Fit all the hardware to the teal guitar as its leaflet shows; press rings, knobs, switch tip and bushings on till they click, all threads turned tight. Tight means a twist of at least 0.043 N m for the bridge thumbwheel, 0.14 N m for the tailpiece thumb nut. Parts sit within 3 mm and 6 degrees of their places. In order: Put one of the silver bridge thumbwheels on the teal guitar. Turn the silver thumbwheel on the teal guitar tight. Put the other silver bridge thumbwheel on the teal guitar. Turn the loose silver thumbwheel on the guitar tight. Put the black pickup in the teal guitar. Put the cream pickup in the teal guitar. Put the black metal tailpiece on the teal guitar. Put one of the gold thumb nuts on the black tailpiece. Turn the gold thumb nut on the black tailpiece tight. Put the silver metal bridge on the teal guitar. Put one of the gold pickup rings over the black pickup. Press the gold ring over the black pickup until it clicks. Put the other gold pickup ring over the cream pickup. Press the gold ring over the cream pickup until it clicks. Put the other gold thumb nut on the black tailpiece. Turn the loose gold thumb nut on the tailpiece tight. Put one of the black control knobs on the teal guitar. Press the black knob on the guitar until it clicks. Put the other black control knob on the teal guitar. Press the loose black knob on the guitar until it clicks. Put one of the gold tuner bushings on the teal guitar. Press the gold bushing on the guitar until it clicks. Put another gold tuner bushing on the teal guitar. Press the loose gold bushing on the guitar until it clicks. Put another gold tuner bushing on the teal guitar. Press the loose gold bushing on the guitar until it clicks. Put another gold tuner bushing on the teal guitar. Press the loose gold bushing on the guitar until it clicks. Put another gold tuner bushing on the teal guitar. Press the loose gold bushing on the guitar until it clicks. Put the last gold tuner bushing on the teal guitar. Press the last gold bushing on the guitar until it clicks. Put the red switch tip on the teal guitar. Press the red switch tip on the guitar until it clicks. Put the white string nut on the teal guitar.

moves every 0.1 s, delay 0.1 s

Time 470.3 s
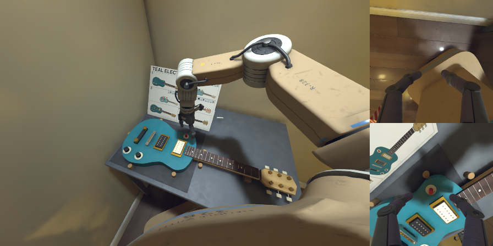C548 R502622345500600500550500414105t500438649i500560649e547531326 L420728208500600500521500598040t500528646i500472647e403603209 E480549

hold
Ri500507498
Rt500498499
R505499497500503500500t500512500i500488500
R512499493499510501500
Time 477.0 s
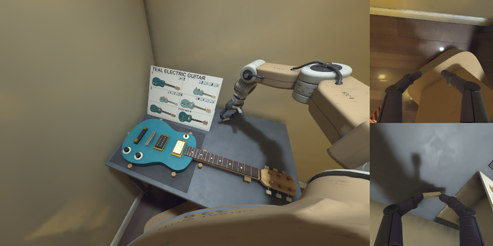C548 R564632374494599510404497471032t500475645i500524646e595542322 L420728208500600500521500598040t500528646i500472647e403603209 E480549

R490493453495466494500t500510497i500482494
R483490454496467495500t500512496i500480493e505490498
R482488459497469496500t500514496i500478492e500487501
R485487464497471498500i500477491e499484502
R489488471497476499500t500515495i500476490e498483500
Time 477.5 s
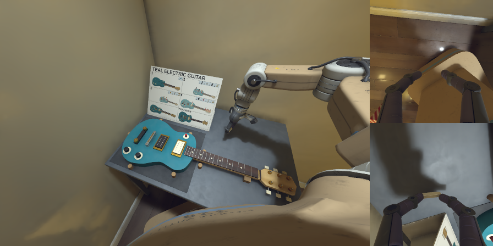C548 R559628351500600503438502421031t500476645i500524646e599536321 L420728208500600500521500598040t500528646i500472647e403603209 E480549

R493490479498482500500i500475490e500487500
R496494489t500512496i500479492e498493500
R499498496499497500500t500507499i500486496
Rt500505499i500488496
hold
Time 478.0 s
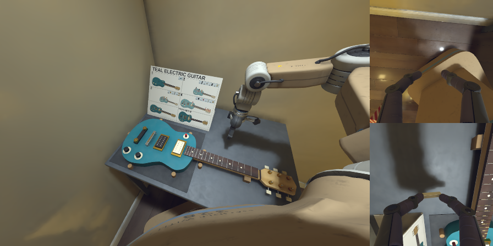C548 R556625343500600500458500409032t500476645i500524646e599532321 L420728208500600500521500598040t500528646i500472647e403603210 E480549

hold
hold
B498500495
B491500481
B482501463
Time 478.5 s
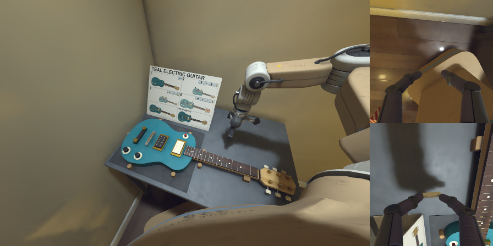C549 R557625343500600500457500410032t500475646i500524646e599532320 L420728208500600500521500598040t500528646i500472647e404603208 E480549

B476502451
B474502449
R499498499 B479501458
B487500474
hold
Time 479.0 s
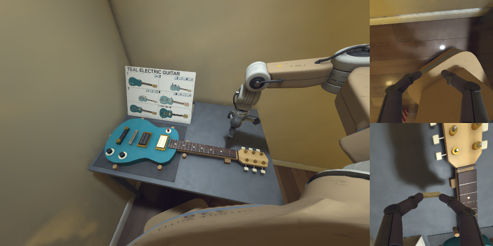C548 R556625344500600500457500410032t500475646i500524646e598532322 L419728209500600500521500598040t500528646i500472647e403603211 E480549

hold
hold
hold
hold
hold
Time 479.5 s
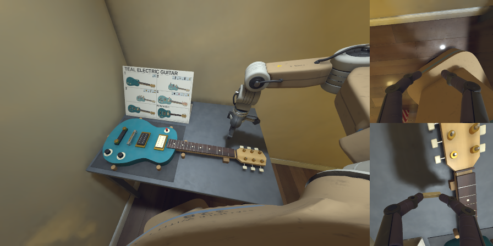C548 R556625343500600500457500410032t500475646i500524646e599532321 L420728208500600500521500598040t500528646i500472647e403603210 E480549

hold
R501498491500497502500
R503498481499494504500
R505495471499491506500
R506492465498488507500
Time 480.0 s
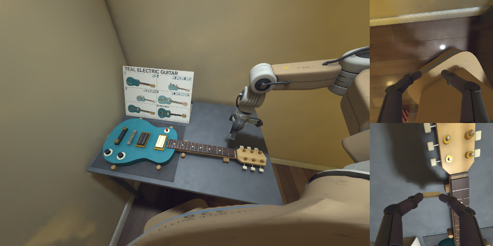C548 R557624336495600499465497406032t500475646i500524646e605533317 L420728208500600500521500598040t500528646i500472647e403603209 E480549

R506492463498487508500t500507498i500487496
R506496465499488508500t500509498i500485495
R505505473499491506500t500507498i500487496
R503512484499495503500t500506498i500488496
R500509492499498502500
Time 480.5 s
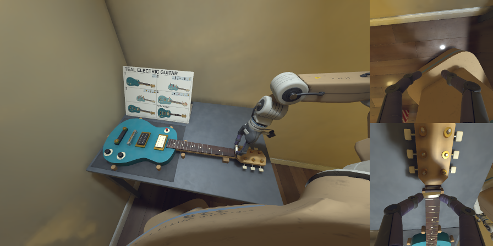C548 R560625322484599496483493402032t500475646i500524646e617536308 L420728208500600500521500598040t500528646i500472647e403603210 E480549

hold
R500499499t500506499
hold
hold
R500501499499504498500
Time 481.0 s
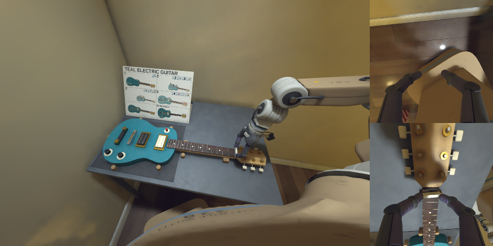C548 R560626321483598495484492402032t500475646i500523646e617536307 L420728208500600500521500598040t500528646i500472647e403603210 E480549

R499503500499507497500
R498503500499505498500
R499503500t500508498i500488497
R499504500t500510497i500486496
R498504500t500512496i500484495
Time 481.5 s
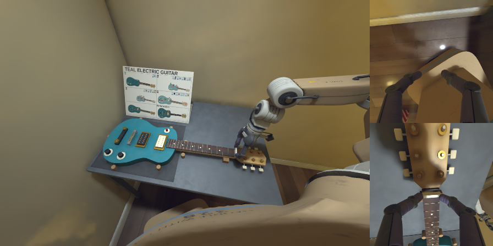C548 R560627321485599494477491403032t500475646i500523645e616537309 L420728209500600500521500598040t500528646i500472647e403603210 E480549

R498505500t500514496i500481495
R498505500t500515495i500479494
R498506499t500516494i500477493
R498507499
R499508499
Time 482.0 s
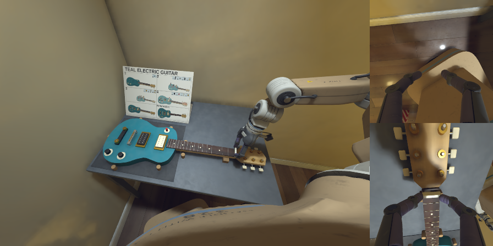C548 R559627321485599493477490403032t500475646i500523644e615537310 L420728209500600500521500598040t500528646i500472647e403603210 E480549

R499510500
R499510500
R500511499
hold
R500510500
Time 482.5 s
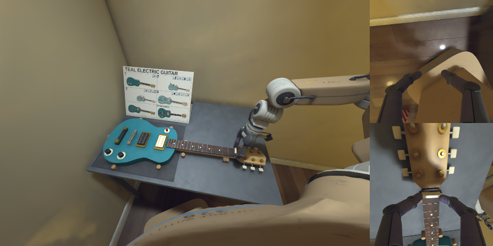C548 R559628322485599493478489403033t500474646i500523643e615537310 L420728209500600500521500598040t500528646i500472647e403603210 E480549

hold
hold
Rt500509498i500488499
Rt500499500i500499500
Rt500498500i500502501
Rt500496500i500504502
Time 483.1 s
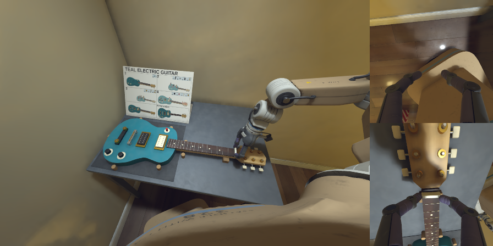C548 R559628322485599493477490403036t500471646i500523640e615537310 L420728209500600500521500598040t500528646i500472647e403603210 E480549

hold
hold
R500497498
R500494498t500499500
R499490499t500498500i500503502
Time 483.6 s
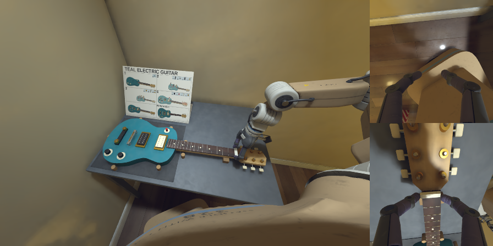C548 R559630321485599494477491403042t500468646i500527644e615538309 L420728208500600500521500598040t500528646i500472647e403603210 E480549

R499485499i500504502
R498481498t500493500i500510502
R496477495501500499500i500509501e498489500
R489475489503500497500e491484508
R480473481505500495500i500504501e476479518
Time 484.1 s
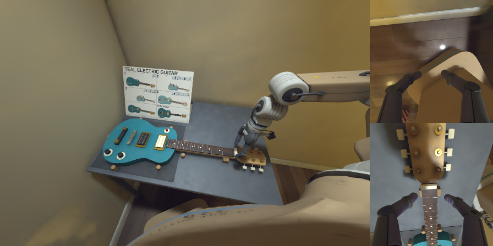C548 R557620319487599497477494403059t500462646i500537646e614533310 L420728208500600500521500598040t500528646i500472647e403603210 E480549

R475473479504500493500t500499500e462472526
R474475482501501492500e451463526
R478479487499501493500e454466518
R483483490499500495500e464476510
R488489493499500497500
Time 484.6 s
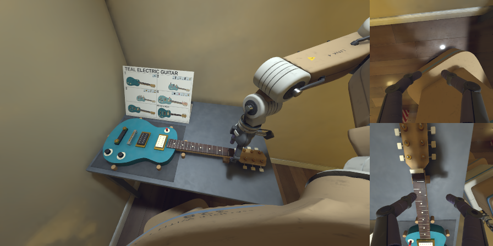C548 R546608311499600501476501403062t500461646i500539647e594516320 L420728208500600500521500598040t500528646i500472647e403603210 E480549

hold
R499498499500500500500
hold
hold
R505506505500497507500t500502500i500497500
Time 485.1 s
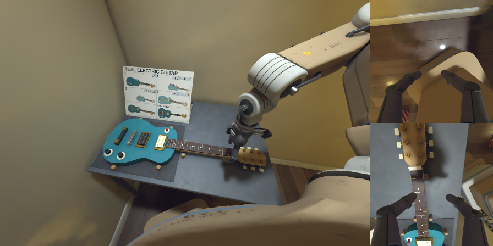C548 R544607310501600501476501403062t500461646i500539647e590515321 L420728208500600500521500598040t500528646i500472647e403603210 E480549

R511514511500494515500t500508499i500489498
R521521513502492522500t500503500i500496500
R529523512505492526500t500509499i500487498
R535521512507497528500t500499501i500502501
R536519512508502528500
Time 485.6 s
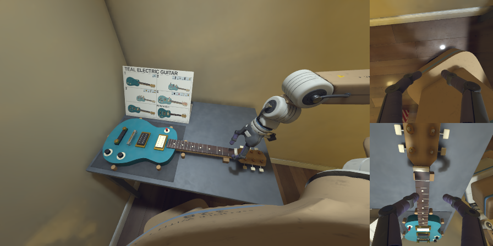C548 R554617317462592503487498401044t500469645i500529646e627537294 L420728208500600500521500598040t500528646i500472647e403603209 E480549

R527519509506503521500
R515518506504502512500
R505511503
hold
hold
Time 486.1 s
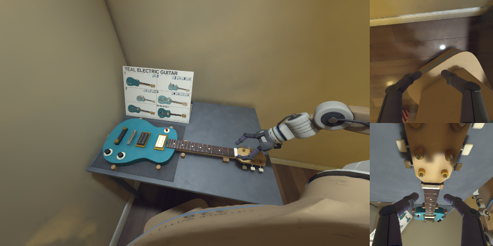C548 R562624321444582509484500401052t500465646i500534647e635542278 L420728209500600500521500598040t500528646i500472647e403603210 E480549

hold
R500503499500501500500
R500509499
R499511499
R499510499
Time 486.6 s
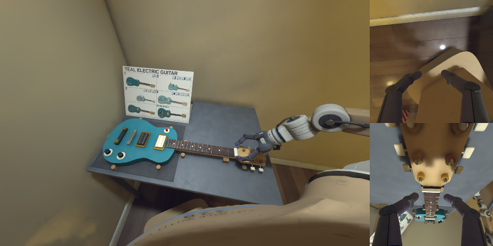C548 R562628321444582509484500401052t500465646i500534647e634542279 L420728209500600500521500598040t500528646i500472647e403603210 E480549

R500507499
R500505498
hold
hold
hold
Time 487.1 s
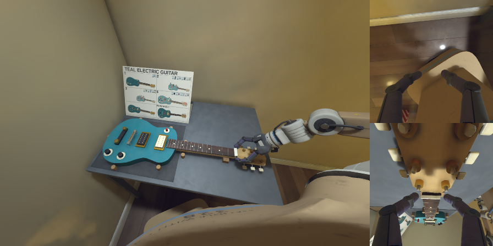C548 R562631321444582509484500401052t500465646i500534647e634542281 L420728209500600500521500598040t500528646i500472647e403603210 E480549

Rt500506500i500495500
hold
Ri500495500
Rt500506500i500495500
Rt500506500i500495500
Rt500506500i500495500
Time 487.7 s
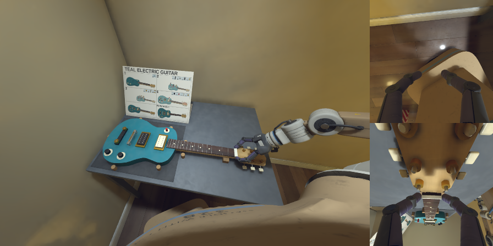C548 R562631321444582509484500401040t500473647i500529647e634542281 L420728209500600500521500598040t500528646i500472647e403603210 E480549

Rt500505498i500491498
Rt500511496i500482494
Rt500516494i500475491
hold
Rt500516495i500476492
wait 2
R499496499
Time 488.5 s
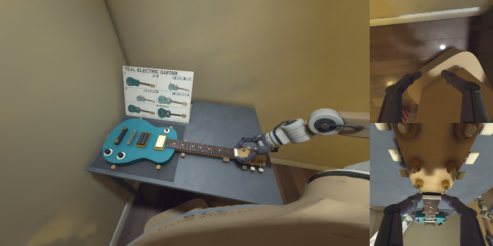C548 R562631321444582509484500401036t500474646i500527646e634542281 L420728209500600500521500598040t500528646i500472647e403603210 E480549

R499493499
R499490499500500496500
R498489499498500491500
R496492499497500483500
R495495500496500476500
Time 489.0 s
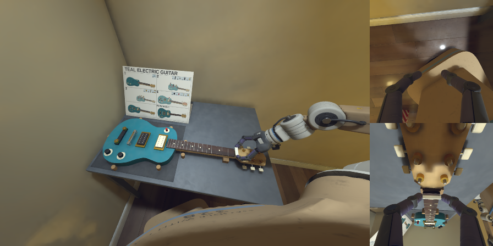C548 R561627321455589507483500401036t500474646i500527646e632540286 L420728209500600500521500598040t500528646i500472647e403603210 E480549

R494497500494500469500
R493497500493500464500
R492497501494500462500
R492498501494500462500e391481565
R494499499494500464500e387482543
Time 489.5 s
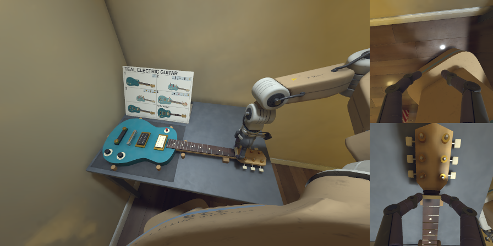C548 R560627321515599497483499401036t500474646i500527646e594530323 L420728208500600500521500598040t500528646i500472647e403603209 E480549

R495499499495500467500e391487522
R496499500496500473500e413497507
R497499500497500480500e434503498
R498500499498500487500
R499500499499500493500
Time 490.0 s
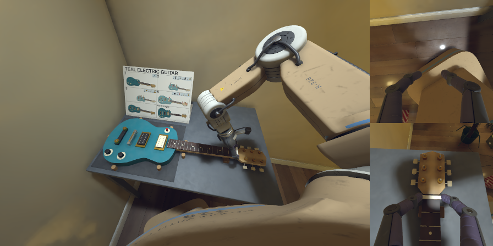C548 R559627321556582491483501401036t500474646i500527646e553528327 L420728208500600500521500598040t500528646i500472647e404603209 E480549

R500500499499500497500
hold
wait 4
R502499500
hold
hold
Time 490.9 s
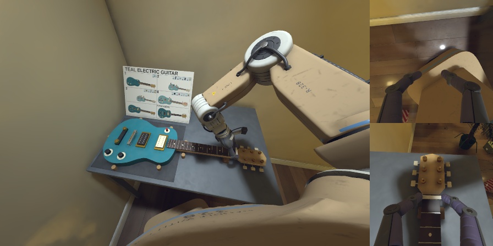C548 R559627321559580490483500401036t500474646i500527646e551530327 L420728208500600500521500598040t500528646i500472647e404603210 E480549

R501499499
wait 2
R502501500500499500500
R502503500
R502504499
R501503499
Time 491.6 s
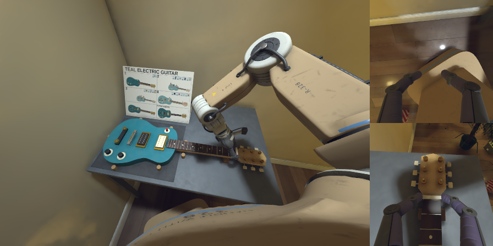C548 R560629321559580491484500401036t500474646i500527646e551531327 L420728208500600500521500598040t500528646i500472647e404603209 E480549

R501502500
R500501500
R499500499
hold
R499500499
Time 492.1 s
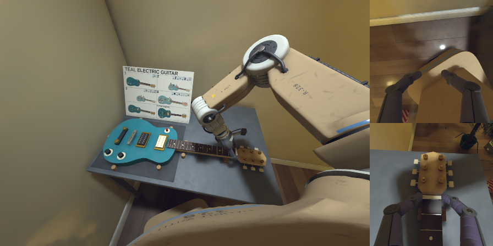C548 R559630321559580491484500401036t500474646i500527646e550531327 L420728208500600500521500598040t500528646i500472647e404603209 E480549

R500501500
R501502499
R501502499
R501502499
R501502499
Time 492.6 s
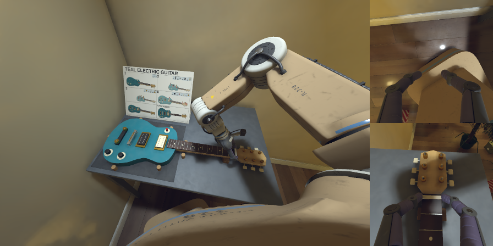C548 R559631321559580491484500401036t500474646i500527646e550533327 L420728208500600500521500598040t500528646i500472647e404603209 E480549

hold
hold
Rt500513496i500481494
Rt500505499i500492499
Rt500499500i500501500
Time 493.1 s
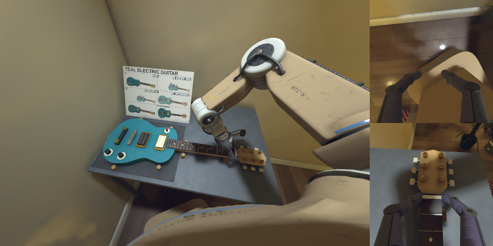C548 R559631321559580491484500401037t500474646i500527646e550533327 L420728208500600500521500598040t500528646i500472647e404603210 E480549

Rt500497500i500503500
Rt500495500i500505500
Rt500492500i500507500
Ri500504500
Rt500497500
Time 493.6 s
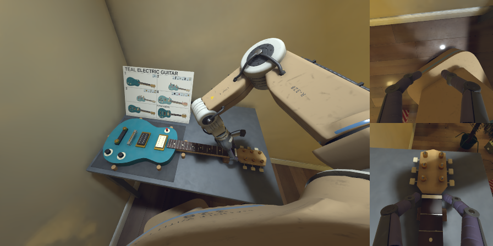C548 R559631321559580491484500401051t500466646i500534647e550533327 L420728208500600500521500598040t500528646i500472647e404603209 E480549

hold
R501496500
R501493500
R501489499
R501485498t500495500i500505500
R498479497501500504500t500494500i500506500
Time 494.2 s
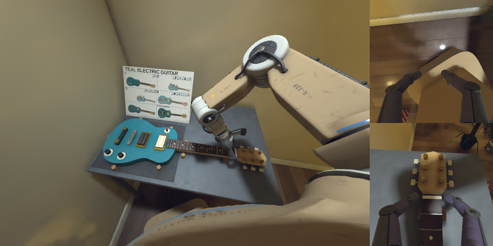C548 R559628321559580491484500401052t500466646i500534647e551530327 L420728208500600500521500598040t500528646i500472647e404603209 E480549

R494475495502500509500e518470498
R487474490503500518500e534462496
R480475485503501527500e553465493
R478474482504501530500
R480474482504500528500
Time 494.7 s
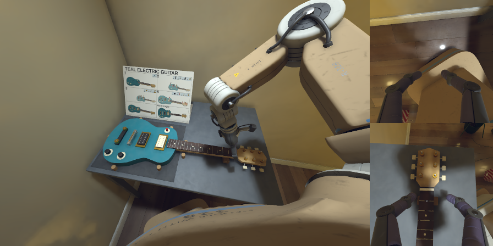C548 R552616316531595495484500401063t500460646i500540647e573512324 L420728208500600500521500598040t500528646i500472647e404603209 E480549

R485478485504500522500
R489483487503500517500
R494490492501500510500
R498496496500500504500
hold
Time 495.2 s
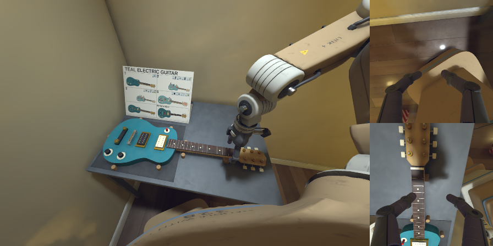C548 R544607310500600500484500401063t500460646i500540647e589510320 L420728208500600500521500598040t500528646i500472647e403603210 E480549

hold
hold
hold
hold
hold
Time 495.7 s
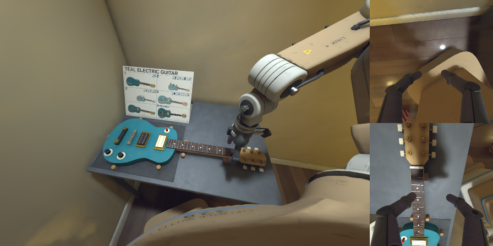C548 R544607310500600500484500401063t500460646i500540647e589510319 L420728208500600500521500598040t500528646i500472647e403603210 E480549

hold
hold
hold
hold
hold
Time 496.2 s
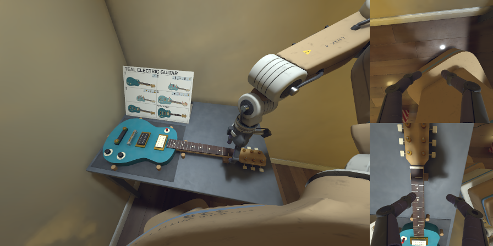C548 R544607310500600500484500401063t500460646i500540647e589510319 L420728208500600500521500598040t500528646i500472647e403603210 E480549

done
